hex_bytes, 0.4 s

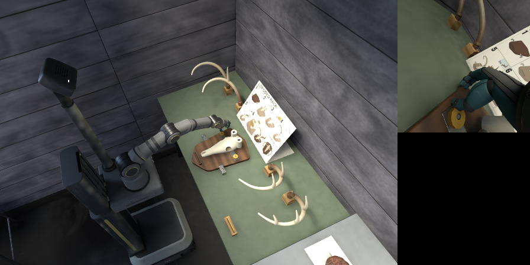R 32 1419 1115, 0 100 0, 68 0 73, 35, tips 15 19 104, 20 66 105, 5 67 105. Base. Camera 1460, -7 79 61, 100 9 0

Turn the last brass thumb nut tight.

79882980180080080076F7F27C0801800800800800800800800800800
